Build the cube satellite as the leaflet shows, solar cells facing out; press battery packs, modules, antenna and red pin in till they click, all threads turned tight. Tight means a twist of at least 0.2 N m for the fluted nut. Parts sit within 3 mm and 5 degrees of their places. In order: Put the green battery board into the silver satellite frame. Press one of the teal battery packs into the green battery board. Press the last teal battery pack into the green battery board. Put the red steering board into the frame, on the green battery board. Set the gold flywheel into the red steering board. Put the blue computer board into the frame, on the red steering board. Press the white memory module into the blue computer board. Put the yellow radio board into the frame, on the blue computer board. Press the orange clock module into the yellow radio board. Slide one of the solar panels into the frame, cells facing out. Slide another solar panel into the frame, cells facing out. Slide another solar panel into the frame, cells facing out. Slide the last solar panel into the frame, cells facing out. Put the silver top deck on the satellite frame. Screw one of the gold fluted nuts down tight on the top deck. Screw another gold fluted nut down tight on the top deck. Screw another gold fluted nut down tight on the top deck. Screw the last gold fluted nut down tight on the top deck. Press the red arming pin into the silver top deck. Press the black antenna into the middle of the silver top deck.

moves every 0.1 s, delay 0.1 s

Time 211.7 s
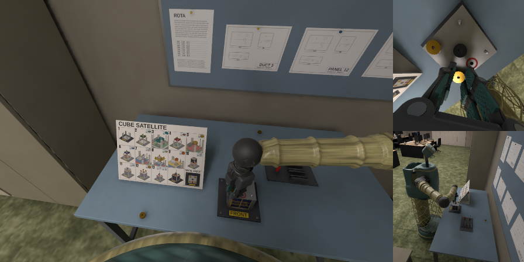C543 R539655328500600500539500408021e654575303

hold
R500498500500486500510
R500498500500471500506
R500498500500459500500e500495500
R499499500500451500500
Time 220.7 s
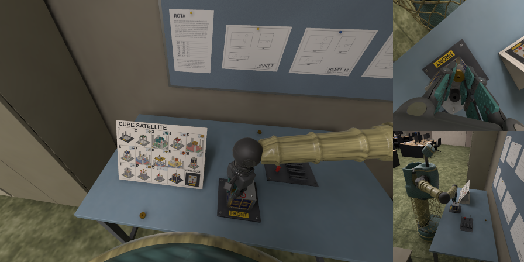C543 R539655328500600500451500587019e652564304

R500500500500550500500
R500500500500551500500e500505500
R500500500500551500500
R500500500500552500500e502507499
R500500500500551500500
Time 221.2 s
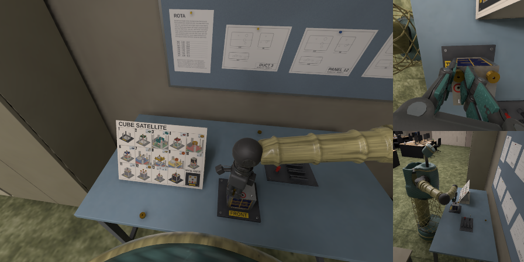C543 R539655328500600500553500585019e652566304

R500499500500551500500e502506499
R500499500500551500500
R500499500500550500500
R500499500500551500500e501507499
R500499500500551500500
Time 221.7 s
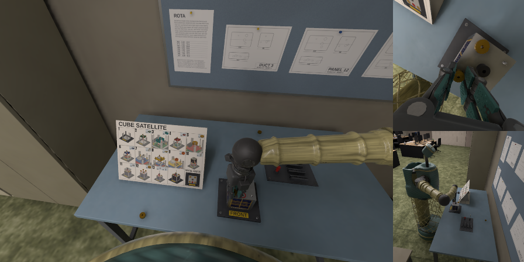C543 R539655328500600500600500503019e653569303

R500499500500551501500
R500499500500551500500e501507499
R500499500500550500500
R500499500500544500500
R500499500500534500500e501505499
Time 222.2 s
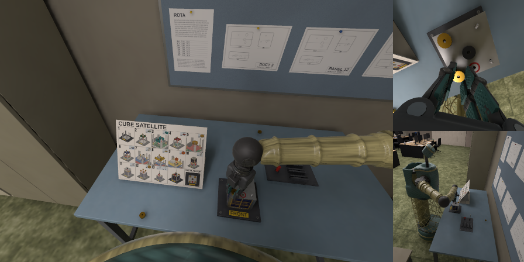C543 R539654328500600500560500420019e653573303

R500499500500519500500
hold
hold
R500500500500486500510
R500500500500471500507
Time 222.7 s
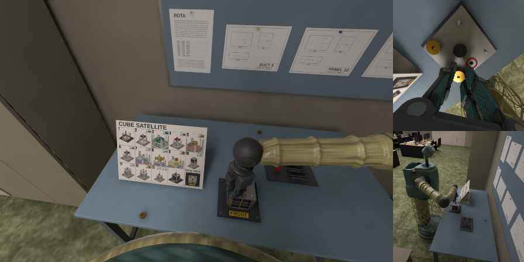C543 R539655328500600500541500409019e654574302

R500500500500459500500e498496501
R499500500500452500500
R499500500500450500500
R500500500500449500500e498495501
R500499500500449500500
